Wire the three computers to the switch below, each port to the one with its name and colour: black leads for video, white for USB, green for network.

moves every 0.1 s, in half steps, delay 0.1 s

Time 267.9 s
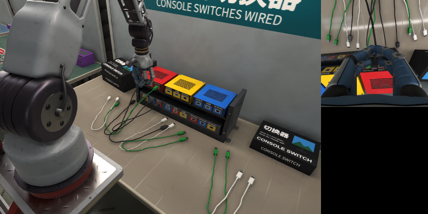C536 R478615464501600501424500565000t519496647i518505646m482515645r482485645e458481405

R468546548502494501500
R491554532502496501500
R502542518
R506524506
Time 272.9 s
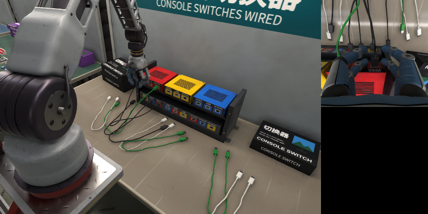C536 R473625478501600502418500557032t519477646i518524647m482524646r482477647e456493416

R492484490
R487468477
R487458458500504500500
R498460441500508500500
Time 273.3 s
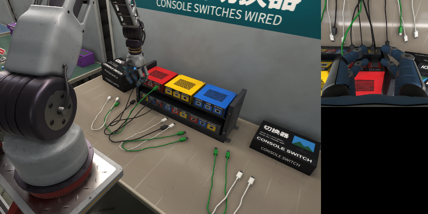C536 R471620475501600502418500557031t519477646i518523647m482523646r482477647e455489414

R530482429500516500500
R561508425499522502500
R574522427499526502500
R575522425497526501500
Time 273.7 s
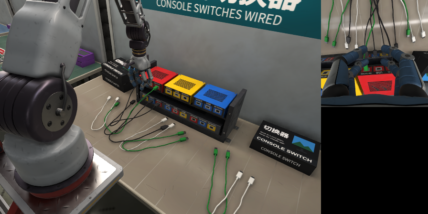C536 R479618459501600502426499568031t519477646i518523647m482523646r482477647e458481405

R575524425498526499500
R575524425500526500500
R574522427500526500500
R576522428497526501500
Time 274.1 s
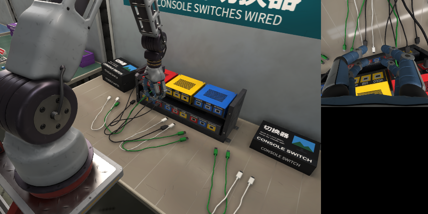C536 R496623443500600501441499581031t519477646i518523647m482523646r482477647e469480400

R575524425497526501500
R575524425500526500500
R572530427500524500500
R567544434498522499500
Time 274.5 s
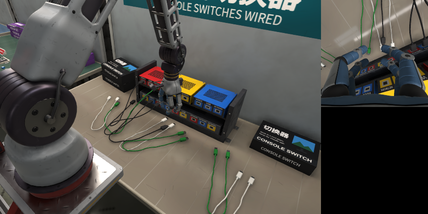C536 R512628427500600501458499591031t519477646i518523647m482523646r482477647e482482393

R552568450498518499500
R534588467498512499500
R515596484
R505592496
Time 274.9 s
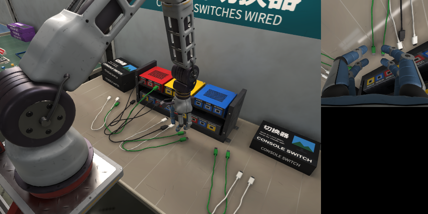C536 R522645417500600500469500595031t519477646i518523647m482523646r482477647e495492393

R500572500501500498500
R500548500
R500522500
R500508500
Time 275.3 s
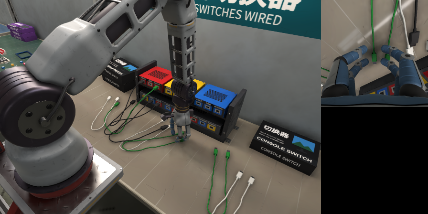C536 R522658417500600500469500595031t519477646i518523647m482523646r482477647e502505398

hold
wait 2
R498502499500496500500t500503500i500497500m500497500r500503500
R498506496500492500500t500504499i500493498m500493498r500507498
Rt500518493i500474489m500474489r500526489
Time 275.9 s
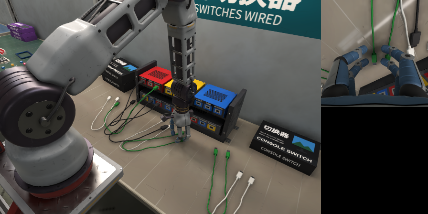C536 R522659417500600500468500595029t519477646i518523647m482523646r482477647e502506399

Rt500501501i500500501m500500501r500500501
Rt500507498i500490497m500490497r500510497
Rt500492504i500512505m500512505r500488505
Rt500494502
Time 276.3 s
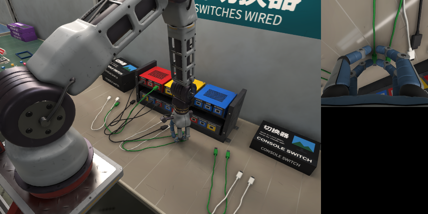C536 R522659416500600500466500594010t519486645i518511644m482511644r482489644e502506399

hold
hold
hold
R500510500
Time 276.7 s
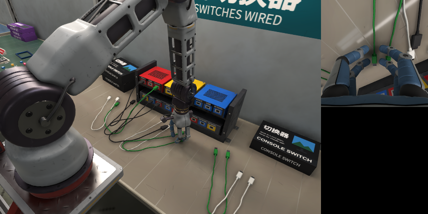C536 R522659416500600500466500594023t519480647i518519647m482519646r482481647e502506399

R500522500
R500526500
R498522499
R500512500
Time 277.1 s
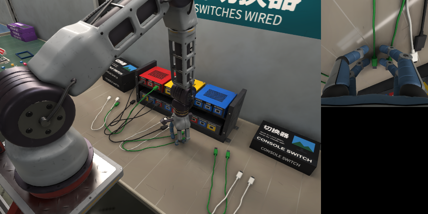C536 R522663416500600500466500594024t519480647i518519647m482520646r482480647e504509400

R500504500
R500504500
Rm500501500
Ri500501500
hold
Rr500499500
Rt499500500
Rt500502500i500499500m500499500r500501500
Rt500505500i500496500m500496500r500504500
R500506500
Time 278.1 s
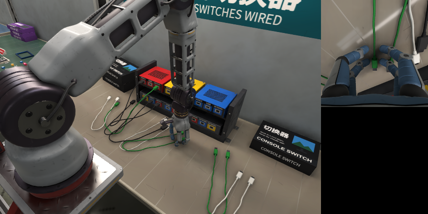C536 R522664416500600500466500594024t518480646i518520646m482520646r482480646e504510400

Rt500505500i500496500m500496500r500504500
Rt500505500i500496500m500496500r500504500
R499504502t500505500i500496500m500496500r500504500
Rt500506500i500496500m500495500r500505500
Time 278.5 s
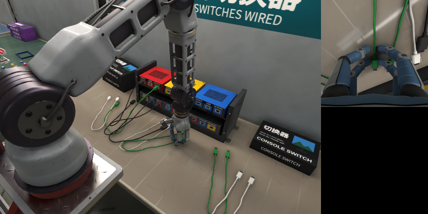C536 R522664416500600500466500594017t519483647i518516646m482516646r482484646e504510400

Rt500505500i500496500m500501500r500499500
Rt500506500i500496500m500501500
Rt500506500i500496501
Rt500506500i500496500
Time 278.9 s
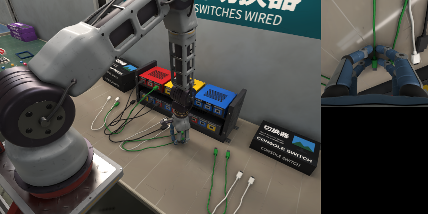C536 R522664416500600500466500594005t519490647i518510646m482515647r482485647e504510400

Rt500505500i500495500r500501500
Rt500506500i500494500
Rt500507499i500493499
Ri500492499
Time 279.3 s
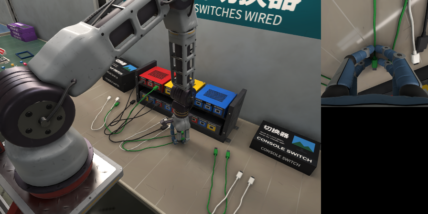C536 R522664416500600500466500594000t519493648i518508648m482515647r482485647e504510400

Rt500513494i500484492m500487495r500513495
Rt500528482i500463474m500465480r500535480
Rt500540469i500449453m500451461r500549461
R500508500t500542464i500447446m500449455r500551455
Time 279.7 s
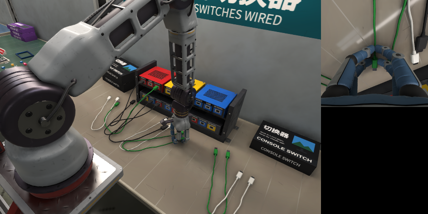C536 R522664416500600500466500594000t518495648i518507648m482513646r482487646e504510400

Rt500539466i500449448
Rt500539467m500450456
Ri500449449
hold
R500502500
R500488500
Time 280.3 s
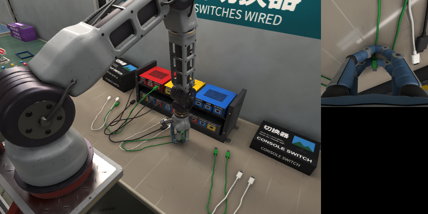C536 R522664416500600500466500594000t519497647i518506647m482511645r482488646e504510400

R503468499500498500500
R512450500500488500500
R523442501501478498500
R531452501501472498500
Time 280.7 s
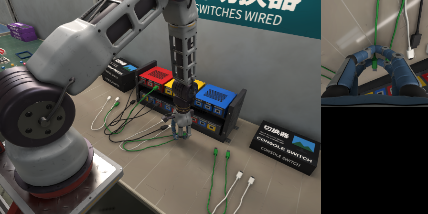C536 R523656416500600500460500592000t519497646i518506647m482512645r482488645e502505398

R532468502500468500500
R535480501500468500500
R537484503501468498500
R537486503501466498500
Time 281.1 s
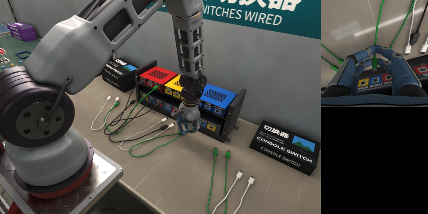C536 R531650416501600501440500580000t519497646i518506647m482512645r482488645e503500393

R535486501500466500500
R536492504500468500500
R533502508501474498500
R524516511501484498500
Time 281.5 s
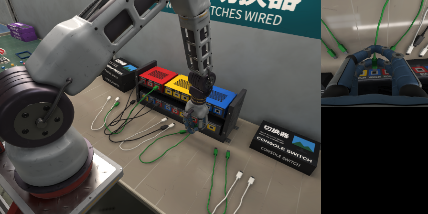C536 R538648417501600502422499563000t519497646i518506647m482512645r482488645e505500391

R516524513
R506518509
hold
R500500500
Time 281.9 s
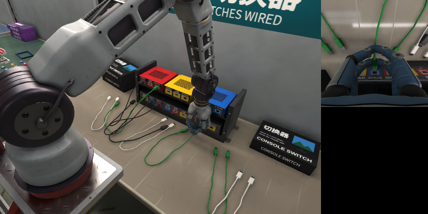C536 R541651419501600502419500559000t519497646i518506647m482512645r482488645e507504392

hold
hold
hold
hold
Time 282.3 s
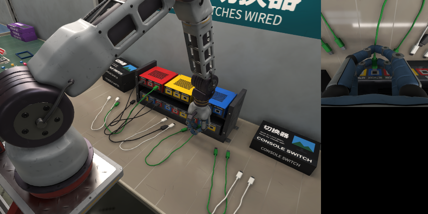C536 R541651419501600502419500559000t519497646i518506647m482512645r482488645e507504392

R502500504
R506500506500498500500
R506500506
R506500506
